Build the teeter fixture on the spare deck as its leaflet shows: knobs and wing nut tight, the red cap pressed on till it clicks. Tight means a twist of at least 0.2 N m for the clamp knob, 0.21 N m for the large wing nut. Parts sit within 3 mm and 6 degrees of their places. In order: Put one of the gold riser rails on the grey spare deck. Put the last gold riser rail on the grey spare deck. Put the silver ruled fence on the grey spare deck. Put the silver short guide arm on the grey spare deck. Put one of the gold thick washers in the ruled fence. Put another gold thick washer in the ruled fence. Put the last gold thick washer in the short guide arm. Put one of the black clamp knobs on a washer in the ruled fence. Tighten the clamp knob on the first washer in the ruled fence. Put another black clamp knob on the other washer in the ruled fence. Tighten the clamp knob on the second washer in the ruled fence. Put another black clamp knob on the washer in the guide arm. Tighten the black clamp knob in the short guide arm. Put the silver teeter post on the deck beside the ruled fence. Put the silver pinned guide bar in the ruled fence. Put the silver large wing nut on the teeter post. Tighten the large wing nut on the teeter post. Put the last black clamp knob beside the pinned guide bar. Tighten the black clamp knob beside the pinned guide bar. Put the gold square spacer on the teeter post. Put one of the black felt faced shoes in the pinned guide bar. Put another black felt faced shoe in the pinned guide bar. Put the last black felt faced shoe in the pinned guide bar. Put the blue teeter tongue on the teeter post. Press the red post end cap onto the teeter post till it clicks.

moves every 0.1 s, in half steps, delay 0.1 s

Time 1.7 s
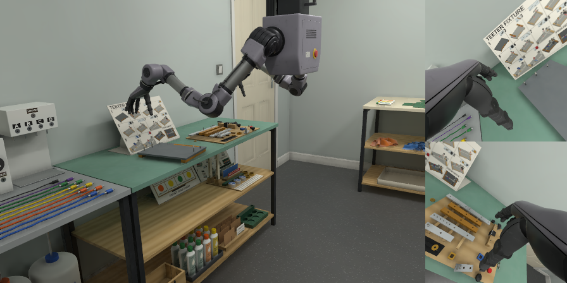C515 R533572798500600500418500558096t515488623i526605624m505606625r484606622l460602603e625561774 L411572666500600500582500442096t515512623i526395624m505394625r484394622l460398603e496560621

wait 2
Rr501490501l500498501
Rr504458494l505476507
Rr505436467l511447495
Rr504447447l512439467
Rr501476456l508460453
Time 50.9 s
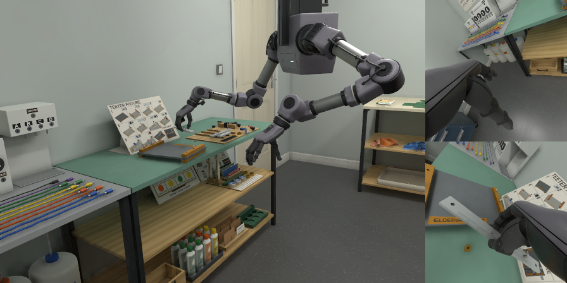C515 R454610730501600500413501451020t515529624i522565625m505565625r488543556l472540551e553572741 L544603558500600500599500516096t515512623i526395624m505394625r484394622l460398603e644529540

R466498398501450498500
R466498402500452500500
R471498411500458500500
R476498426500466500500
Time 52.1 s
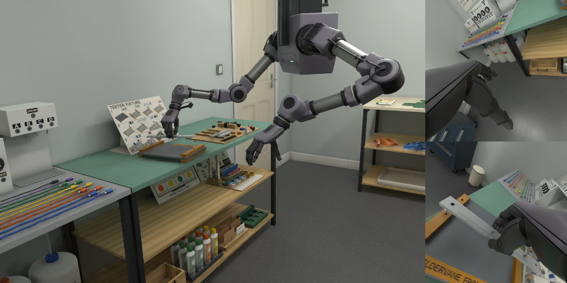C515 R442610695501600501455501411020t515530624i522565625m505565625r488543556l472540551e530560716 L544603558500600500599500516096t515512623i526395624m505394625r484394622l460398603e644529540

hold
B502502501
B504503502
B504502502
hold
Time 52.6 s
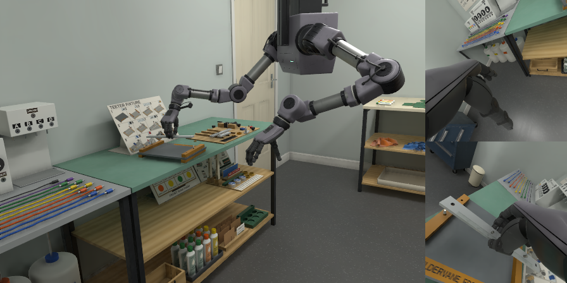C515 R442610694501600501455501411020t515530624i522565625m505565625r488543556l472540551e529560715 L544603557500600500599500517096t515512623i526395624m505394625r484394622l460398603e643529539

hold
hold
hold
hold
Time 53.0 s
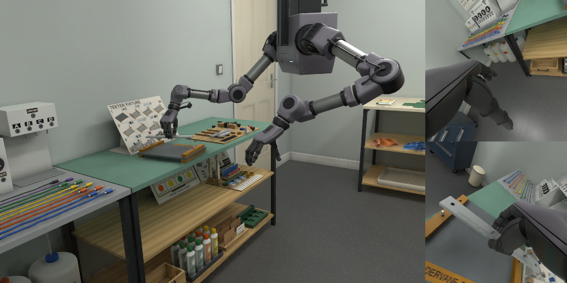C515 R441610693501600501455501411020t515530624i522565625m505565625r488543556l472540551e529560715 L544603556500600500599500517096t515512623i526395624m505394625r484394622l460398603e643529539

R516514489503498508500
R530528482504496515500
R529536484
R511526496500498504500
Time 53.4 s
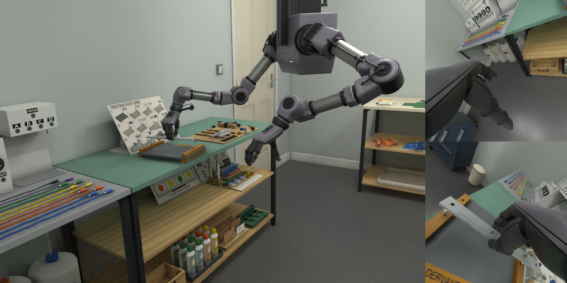C515 R444613691496600502456500410020t515530624i522565625m505565625r488543556l472540551e534564714 L544603556500600500599500517096t515512623i526395624m505394625r484394622l460398603e643529539

R498512499
hold
hold
hold
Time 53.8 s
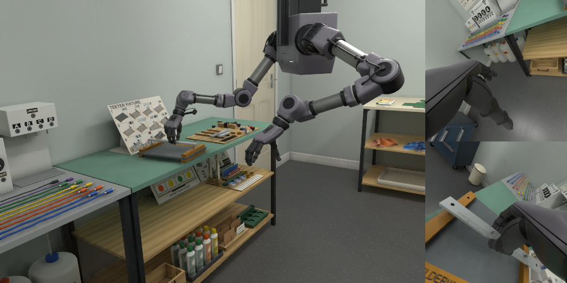C515 R445616691494600502457500410020t515530624i522565625m505565625r488543556l472540551e536565713 L544603556500600500599500517096t515512623i526395624m505394625r484394622l460398603e643529539

hold
hold
hold
R497500501
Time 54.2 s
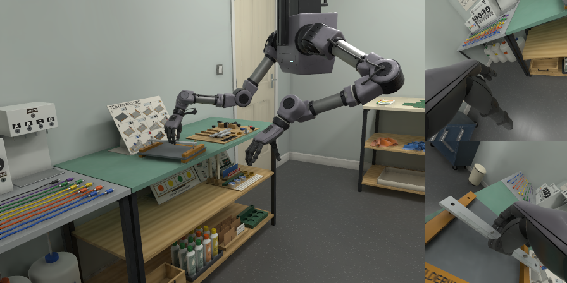C515 R445616691494600502457500410020t515530624i522565625m505565625r488543556l472540551e536565713 L544603556500600500599500517096t515512623i526395624m505394625r484394622l460398603e643529539

R497502501499502502500
hold
R502502501
R500506500
